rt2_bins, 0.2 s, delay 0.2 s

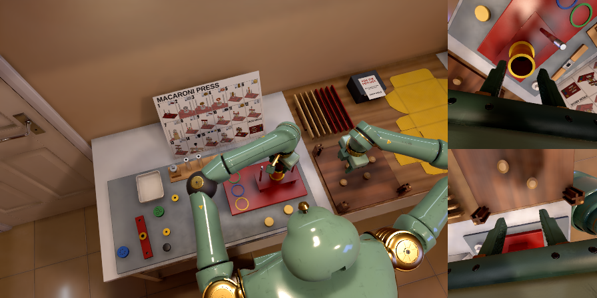R 411 -289 171, 0 0 -100, -100 -1 0, 52. L 460 -52 201, 0 0 -100, 87 50 0, 50. Base. Camera 75 193 1240, 43 -6 -90, -26 -96 -5

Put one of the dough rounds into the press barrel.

0 118 154 119 129 128 156 134 125 161 140 128 128 128 138 128 128 128
